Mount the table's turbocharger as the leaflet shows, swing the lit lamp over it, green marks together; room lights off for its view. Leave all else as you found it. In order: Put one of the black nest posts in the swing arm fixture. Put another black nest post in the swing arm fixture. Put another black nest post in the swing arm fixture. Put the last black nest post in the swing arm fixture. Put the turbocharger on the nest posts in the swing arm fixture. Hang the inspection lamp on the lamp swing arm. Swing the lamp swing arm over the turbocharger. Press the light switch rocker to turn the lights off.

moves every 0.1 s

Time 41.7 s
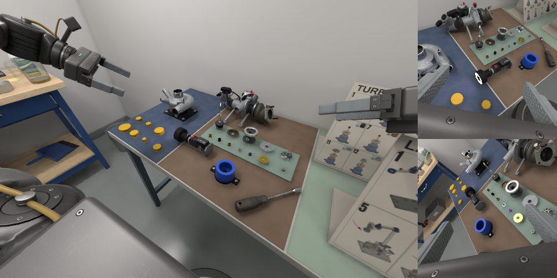C542 R569553323440550562580542543110e644551241 L436552365580555522520509402110e359547300

hold
R500499500 L500499500
R500496500e500496500 L500496500e500496500
R500493500e500493500 L500493500e500492500
R500489499e500489500 L500489499e500489499
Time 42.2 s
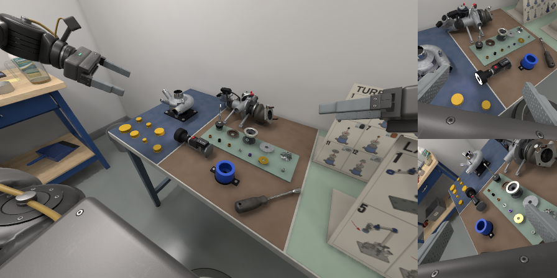C542 R569553323440550562580542543110e644551241 L436552365581555522520509402110e359547300

R500486499e500486500 L500486499e500486500
R500482500e500482500 L500482500e500482500
R500479500e500480500 L500479500e500479501
R500477500e500478500 L500477500e501479502
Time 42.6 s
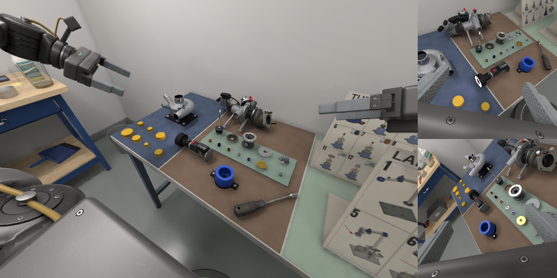C542 R569553323440550562580542543110e644551241 L436552365580555522520509402110e359547300

R500475500e500476500 L500474500e502479504
R500475500e500476500 L500475500e502479504
R500478500e500478500 L500477500e500479501
R500479500e500479500 L501478500e500478500
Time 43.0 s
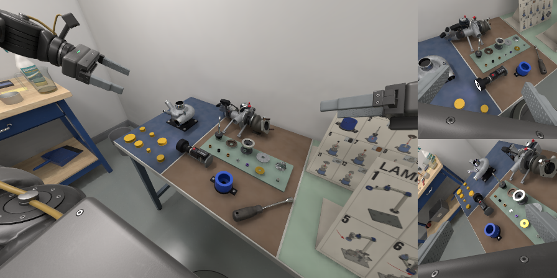C542 R569551323440550562580542543110e644550241 L436550365580555522520509402110e359547301

R501478499e500479500 L501478500e500479500
R501479499e500480500 L500480499e500479499
R500480500e500480500 L500480500e500480499
R500482500e500482500 L500482500e500482500
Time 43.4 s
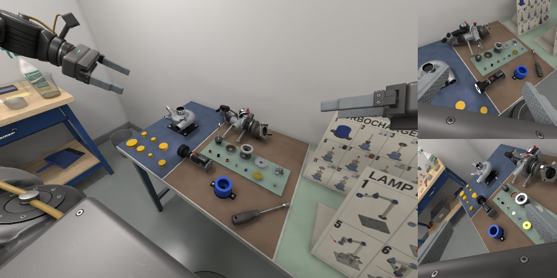C542 R569551323440550562580542543110e644549241 L437550365581555522520509402110e359547301

R500483500e500483500 L500483500e500483500
R500483500e500483500 L500483500e499482499
R500481500e500480500 L500481500e500480500
R500478500e500478500 L500477499e500479501
